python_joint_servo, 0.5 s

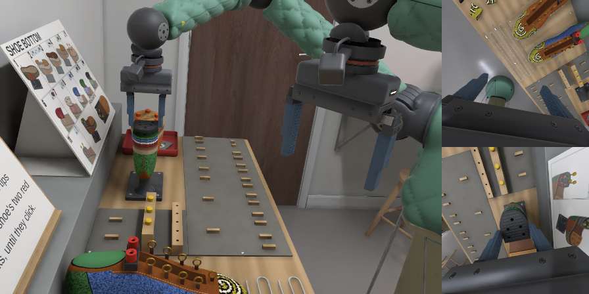R joints -13 123 7 101 -60 77 -35, 669 -618 197, 0 0 -100, 75 -66 0, 56. L joints 115 14 -91 82 -67 98 -110, 769 -115 318, 0 0 -100, 0 -100 0, 110. Torso joints 530. Camera 1215 81 524, -70 -59 -40, -67 73 10
right.servo_j([-0.231, 2.139, 0.129, 1.761, -1.049, 1.345, -0.619])
right.gripper.move(0.056)
left.servo_j([2.005, 0.249, -1.589, 1.438, -1.169, 1.707, -1.927])
left.gripper.move(0.110)
torso.move(0.530)

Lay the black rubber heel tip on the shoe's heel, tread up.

right.servo_j([-0.238, 2.136, 0.127, 1.765, -1.054, 1.335, -0.616])
right.gripper.move(0.053)
